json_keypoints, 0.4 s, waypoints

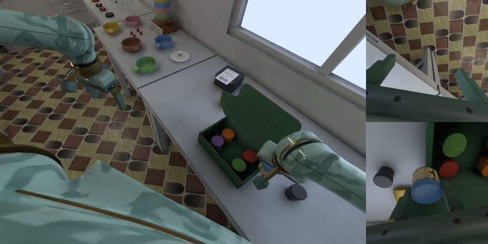R 387 -143 134, 32 -10 -94, 27 96 -1, 49. L 328 419 219, 0 0 -100, 0 100 0, 110. Base. Camera 118 32 602, 52 25 -82, 44 -90 0
{"right": {"points": [348.5, -130.8, 247.2, 378.0, -175.5, 134.5, 396.8, -109.6, 134.1]}, "left": {"points": [328.0, 418.4, 338.6, 327.9, 483.6, 218.7, 327.8, 353.6, 218.5]}, "base": [0.0, 0.0, 0.000]}

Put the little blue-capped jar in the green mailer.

{"right": {"points": [409.1, -11.8, 230.7, 429.8, -58.3, 118.0, 459.3, -6.5, 117.9]}, "left": {"points": [327.9, 418.7, 338.5, 327.8, 483.7, 218.5, 327.9, 353.7, 218.5]}}
